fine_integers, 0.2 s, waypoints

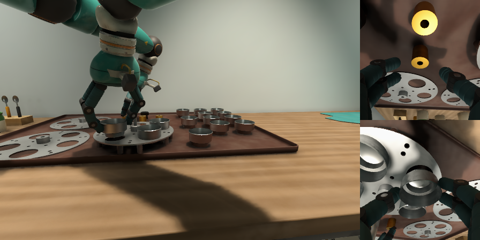R 423 336 67, 13 33 -93, -91 41 1, 48, tips 0 -33 145, 12 32 146, -12 33 147. L 599 480 54, -25 34 -91, -81 -58 1, 52, tips 0 35 146, 12 -34 147, -12 -34 147. Base. Head 27 13. Camera 177 43 150, 87 45 -22, 46 -89 0
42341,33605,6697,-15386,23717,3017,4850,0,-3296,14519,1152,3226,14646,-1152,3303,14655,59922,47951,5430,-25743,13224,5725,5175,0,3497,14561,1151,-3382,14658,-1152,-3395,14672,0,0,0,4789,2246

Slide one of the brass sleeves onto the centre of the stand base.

42342,33605,6297,-15388,23714,3012,3353,0,-2237,14293,1151,2409,14523,-1151,2382,14522,59970,47862,4930,-25746,13224,5711,4736,0,3197,14561,1151,-3082,14658,-1151,-3095,14672,-11,-15,1,4775,2230
